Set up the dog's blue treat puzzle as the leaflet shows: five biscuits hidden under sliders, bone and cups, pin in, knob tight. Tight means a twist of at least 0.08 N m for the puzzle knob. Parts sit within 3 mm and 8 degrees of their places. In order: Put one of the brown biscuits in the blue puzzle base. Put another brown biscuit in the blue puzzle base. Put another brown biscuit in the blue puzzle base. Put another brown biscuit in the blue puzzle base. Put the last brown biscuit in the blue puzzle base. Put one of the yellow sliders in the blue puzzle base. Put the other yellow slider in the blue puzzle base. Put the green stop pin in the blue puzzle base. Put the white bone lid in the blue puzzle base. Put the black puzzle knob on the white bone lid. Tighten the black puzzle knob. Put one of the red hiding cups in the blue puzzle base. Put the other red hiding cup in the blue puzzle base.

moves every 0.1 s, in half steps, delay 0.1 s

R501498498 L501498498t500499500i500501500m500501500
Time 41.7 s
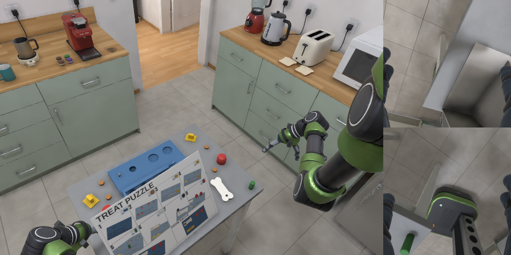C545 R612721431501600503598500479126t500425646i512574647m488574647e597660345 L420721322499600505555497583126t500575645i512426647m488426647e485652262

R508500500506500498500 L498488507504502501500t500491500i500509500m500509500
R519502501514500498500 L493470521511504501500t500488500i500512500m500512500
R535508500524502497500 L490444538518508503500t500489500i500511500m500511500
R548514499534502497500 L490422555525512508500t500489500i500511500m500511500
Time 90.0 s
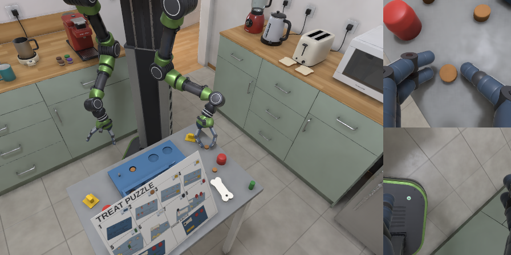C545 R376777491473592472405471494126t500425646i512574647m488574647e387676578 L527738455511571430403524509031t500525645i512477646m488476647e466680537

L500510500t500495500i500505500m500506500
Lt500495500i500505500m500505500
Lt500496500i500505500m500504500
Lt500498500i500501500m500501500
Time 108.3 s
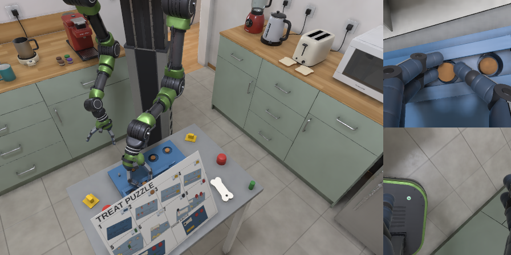C545 R376777491473592472405471494126t500425646i512574647m488574647e387676578 L457731392537582456410520461015t500516645i512487645m488483647e482682504

L501502502t500502500i500498500m500498500
Lt500504500i500496500m500497500
Lm500497500
hold
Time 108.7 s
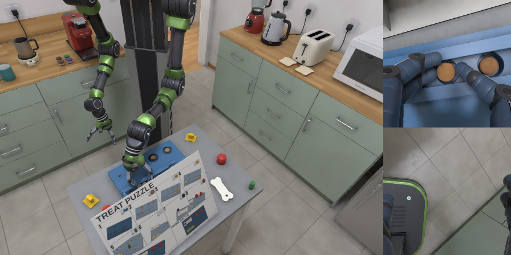C545 R376777491473592472405471494126t500425646i512574647m488574647e387676578 L457732392537582456410520461019t500518645i512485645m488480647e482682504

Lt500503500
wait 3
L501484502t500502501
L501468502t500507501i500494501m500496500
L493458498500504500500t500509501i500490501m500493500
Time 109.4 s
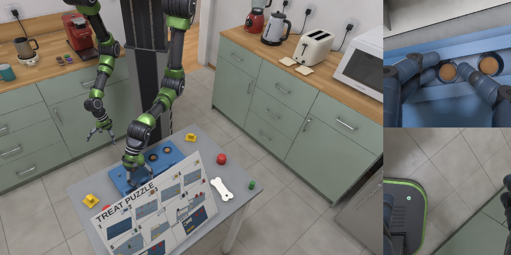C545 R376777491473592472405471494126t500425646i512574647m488574647e387676578 L457732392537582456410520461023t500521645i512483645m488478647e482682504

L484462496498512501500t500507500
L467474493496524499500t500503500
L453488488494534500500i500497501
L442498485491542498500i500498500
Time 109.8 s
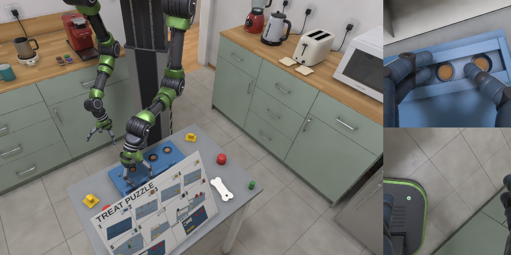C545 R376777491473592472405471494126t500425646i512574647m488574647e387676578 L453725391533581452407520468039t500529646i512474646m488472647e482682504

L439502482491546498500
L437502482491546498500
L437502482492546500500
L437502484490546501500
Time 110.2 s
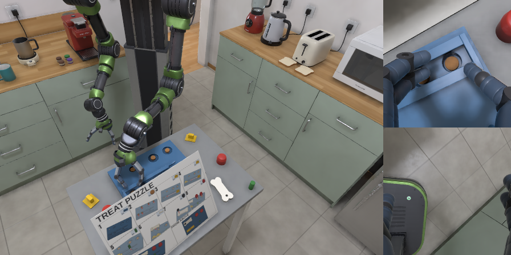C545 R376777491473592472405471494126t500425646i512574647m488574647e387676578 L444726388522579442403520489040t500529646i512472646m488472647e481681502

L435502485490546501500
L435502485488546501500
L435504485488546503500
L435504485487546504500
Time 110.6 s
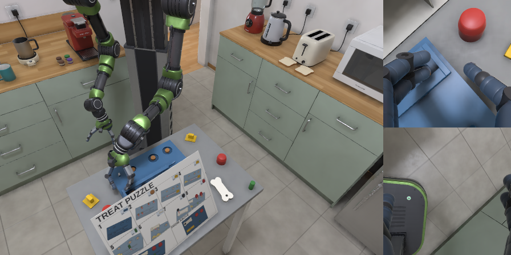C545 R376777491473592472405471494126t500425646i512574647m488574647e387676578 L431726385503574433404520517040t500529646i512472646m488472647e479680498

L434502485487544504500
L434504487485544506500
L432502488485544506500
L432504488485544506500
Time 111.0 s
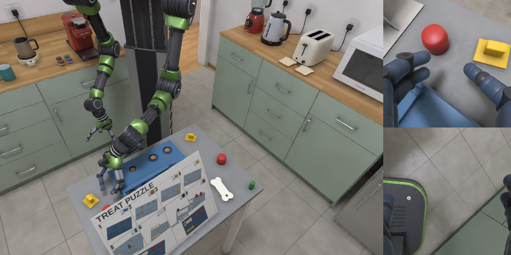C545 R376777491473592472405471494126t500425646i512574647m488574647e387676578 L421727382486570429409520537040t500529646i512472646m488472647e477679495

L432502488483544507500
L434504487485544506500
L439506488485542506500
L454512490489532505500
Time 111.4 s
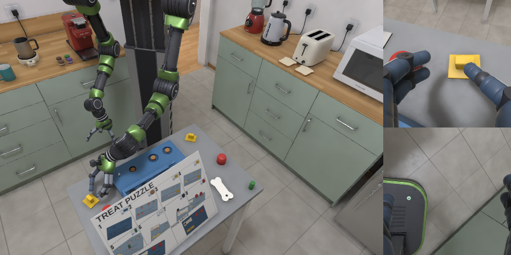C545 R376777491473592472405471494126t500425646i512574647m488574647e387676579 L409728380466562430421522557040t500529646i512472646m488472647e475676488

L470520496493520504500
L487518499
hold
hold
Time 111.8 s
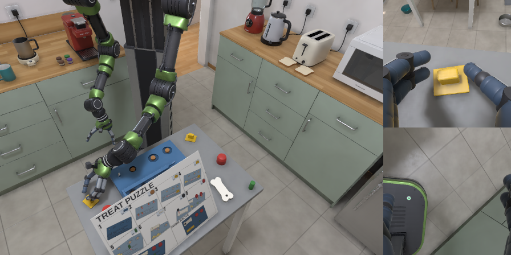C545 R376777491473592472405471494126t500425646i512574647m488574647e387676579 L402731378454558432430523567040t500529646i512472646m488472647e472673482

hold
L502508499
L501518496500498500500
L501526496
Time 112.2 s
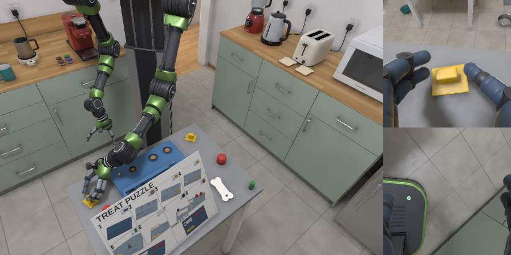C545 R376777491473592472405471494126t500425646i512574647m488574647e387676579 L402732378454558432430523567040t500529646i512472646m488472647e472672481

L501524498t500496500i500504500m500505499
L502518501t500490500i500510500m500506499
L502510501t500495500i500510500
Lt500495500i500505500m500505500
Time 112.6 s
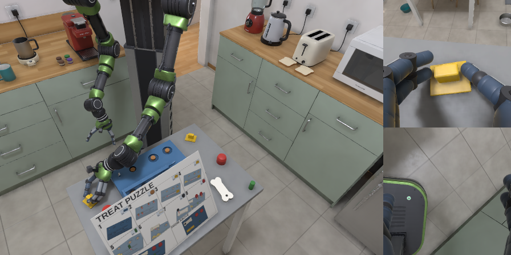C545 R376777491473592472405471494126t500425646i512574647m488574647e387676579 L402736378455558432429523567030t500523646i512477646m488476646e471671479

Lt500496500i500503500m500504500
Lm500504500
Lt500497499m500501500
Lt500493497i500505498m500506498
Lt500489495i500508497m500510497
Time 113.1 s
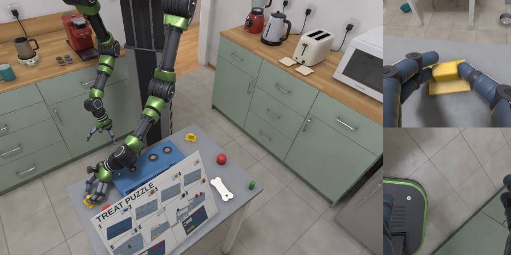C545 R376777491473592472405471494126t500425646i512574647m488574647e387676579 L402736378455558432429523567024t500520646i512482646m488478647e471671479

L502486501t500489495i500508497m500511496
L505464505500498500500t500490496i500506498m500513496
L520444511500492500500t500491497m500514496
L540430524500484500500
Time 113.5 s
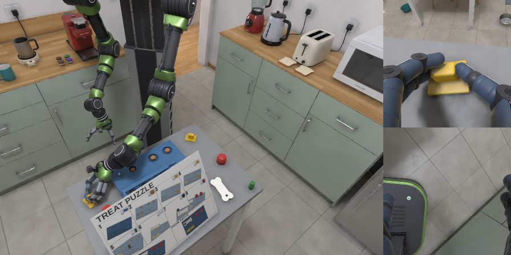C545 R376777491473592472405471494126t500425646i512574647m488574647e387676579 L402734378455558432429523567017t500517644i512489644m488477647e471672480

L567434537500474500500
L591448549498464501500
L606464558498458501500
L613474562498456501500
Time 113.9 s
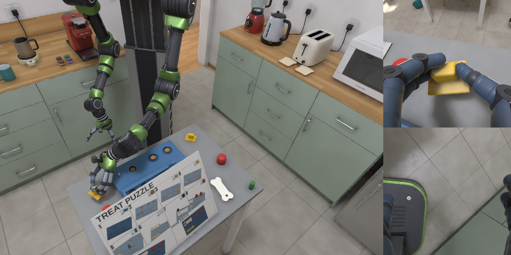C545 R376777491474592472405471494126t500425646i512574647m488574647e387676579 L412724382464558427421523557017t500517644i512490644m488477647e477678493

L615478561500454500500
L615480561500454500500
L612482560500454500500
L612484560498454499500i500501500m500515495
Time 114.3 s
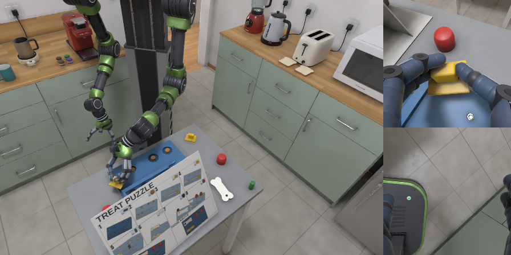C545 R376777491473592472405471494126t500425646i512574647m488574647e387676578 L431720392484558420409523535017t500517644i512490644m488477647e485683512

L614488559498454499500
L615490561498454499500
L615492561500454500500
L615494561500452500500
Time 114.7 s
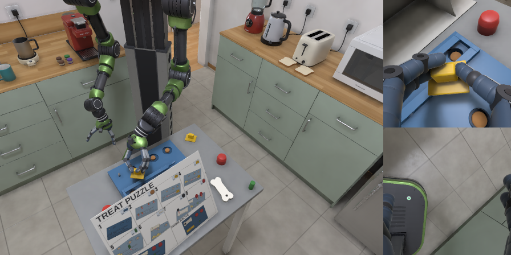C545 R376777491473592472405471494126t500425646i512574647m488574647e387676578 L451718402506558419403523510017t500517644i512490644m488477647e491684528

L614498559500452500500
L614502559499454498500
L616504557499454498500
L616504557499454498500
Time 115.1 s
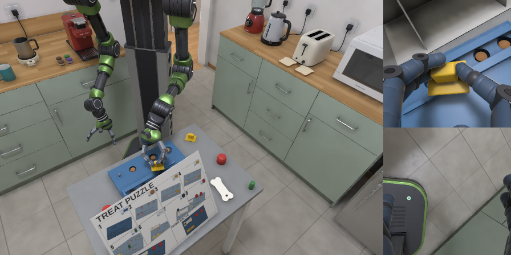C545 R376777491473592472405471494126t500425646i512574647m488574647e387676578 L471717412527558423404523484017t500517644i512490644m488477647e494682541

L609508555498456499500
L597518550499460498500
L575530539499468498500t500492498
L548540524500480500500
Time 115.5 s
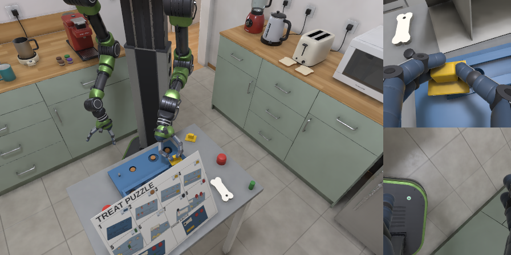C545 R376777491473592472405471494126t500425646i512574647m488574647e387676578 L490719421546558432411523460017t500517644i512490644m488477647e493679551

L524538512500490500500
hold
hold
hold
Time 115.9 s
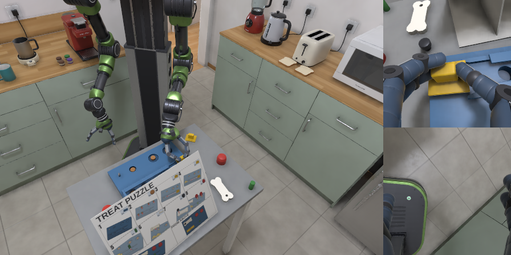C545 R376777491473592472405471494126t500425646i512574647m488574647e387676578 L497725424551558437415523452017t500518645i512490644m488477647e493679553

hold
L497512497501496498500
L492524492501492496500
L482526482
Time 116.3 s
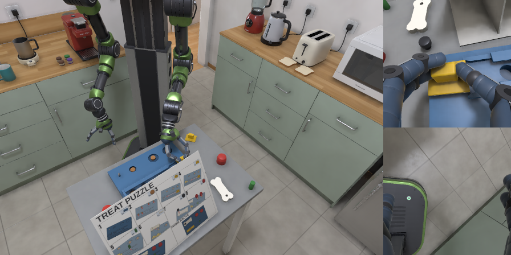C545 R376777491473592472405471494126t500425646i512574647m488574647e387676578 L497726424553558437416524451017t500518645i512490644m488477647e493679553

L473518477
L465508472
L461502472
L461500472
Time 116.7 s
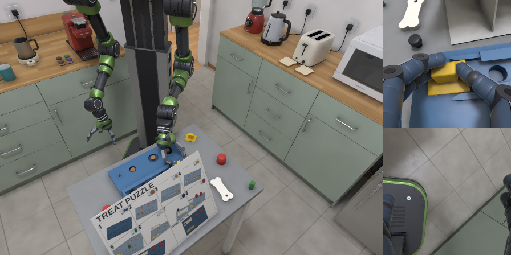C545 R376777491473592472405471494126t500425646i512574647m488574647e387676578 L492729420555557439418525449017t500518645i512490644m488477646e494680547

L463500473
L474500480
hold
hold
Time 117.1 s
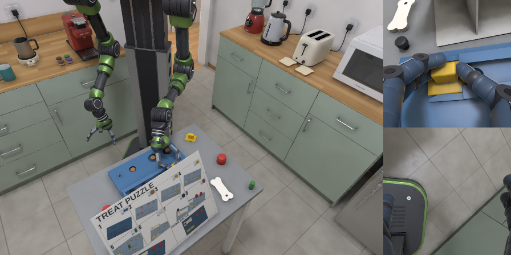C545 R376777491473592472405471494126t500425646i512574647m488574647e387676578 L486729416555557439418525449017t500518645i512490644m488477646e495682541

hold
hold
L481500485
L458500468
L434500450
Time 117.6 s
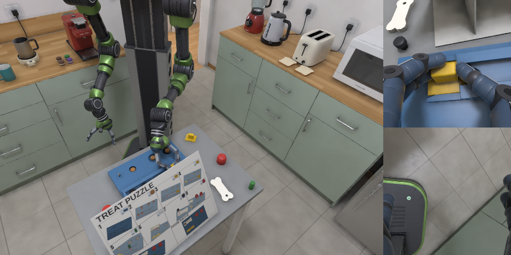C545 R376777491473592472405471494126t500425646i512574647m488574647e387676578 L486729415555557439418525449017t500518645i512490644m488477646e494682540

L423500441
L415500435
L413500433
L413500433
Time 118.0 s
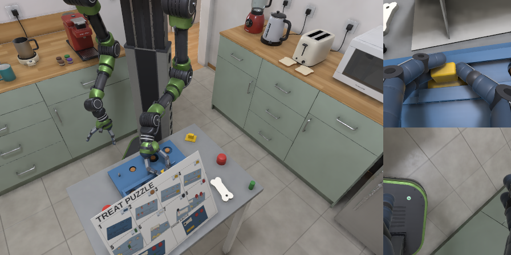C545 R376777491473592472405471494126t500425646i512574647m488574647e387676578 L474729406555557439418526449017t500518645i512490644m488477646e491684528

L413500433t500493498m500516495
L415500435
L415500435
L424500443
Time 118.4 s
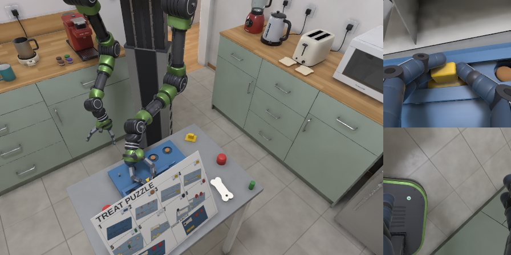C545 R376777491473592472405471494126t500425646i512574647m488574647e387676578 L457729393555556439418526449017t500518645i512490644m488478646e481683509

L436500449m500515495
L452500462
L466500474500500500500t500495498m500511496
L482500486t500498500m500504499
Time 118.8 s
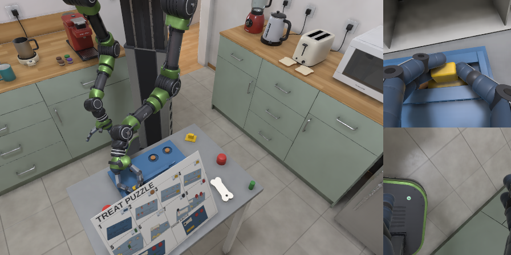C545 R376777491473592472405471494126t500425646i512574647m488574647e387676578 L446729385555557439418526449017t500518645i512490644m488478646e475680500

L492500494t500501500i500499500m500499500
Lt500502500i500497500m500498500
Lt500504500i500496500m500497500
Lt500504500i500496500
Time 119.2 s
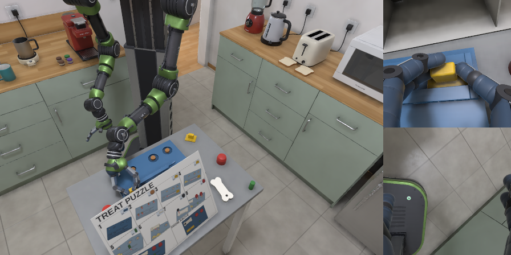C545 R376777491473592472405471494126t500425646i512574647m488574647e387676578 L445729384556557439418526449020t500519645i512489644m488475647e474679499

Lm500498500
Li500497501
hold
Li500498501
hold
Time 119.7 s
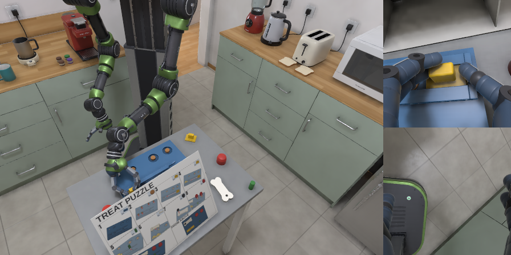C545 R376777491473592472405471494126t500425646i512574647m488574647e387676578 L445729384555557439418526449027t500523645i512486644m488472647e474679499

Lm500501500
Lm500503500
Li500501500m500504500
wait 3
L501478502m500502500
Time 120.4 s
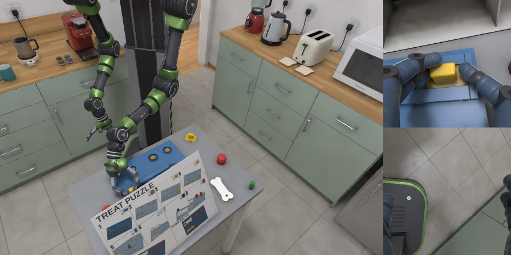C545 R376777491473592472405471494126t500425646i512574647m488574647e387676578 L445729384555557439418526449026t500523645i512485644m488475647e474679499

L501454502
L500428500
L501416502
L501422502t500501500i500494501
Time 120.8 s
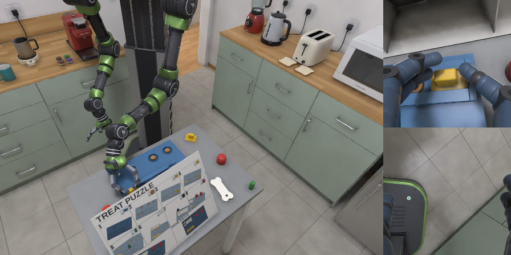C545 R376777491473592472405471494126t500425646i512574647m488574647e387676578 L445723383555557439418526449025t500523645i512486644m488476647e474680499

L501438502i500492502m500499500
L501462502t500502501i500492502
hold
Li500497501
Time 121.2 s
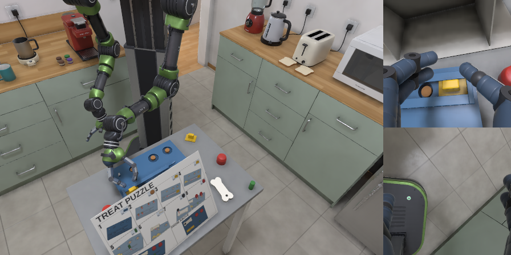C545 R376777491473592472405471494126t500425646i512574647m488574647e387676578 L444712383555557439418526449029t500524645i512479646m488476647e474680499

hold
hold
B499499504
B496497516
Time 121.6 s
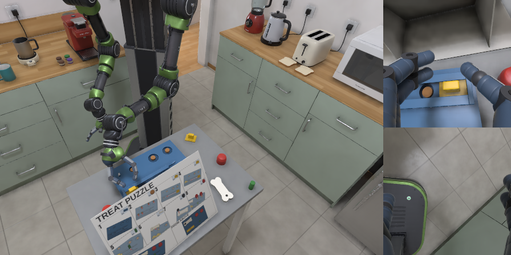C545 R376777491474592472405471494126t500425646i512574647m488574647e387676578 L445712383555557439418526449032t500525646i512477647m488476647e474680499

B492495533
B488492549
B485490560
B483488566
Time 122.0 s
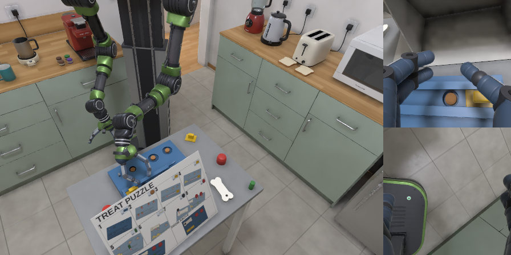C545 R381777489477592469406471484126t500425646i512574647m488574647e383676577 L461712389562557446424526440032t500525646i512477647m488476647e477680506

B483488568
B484489564
B487491555
B490493542
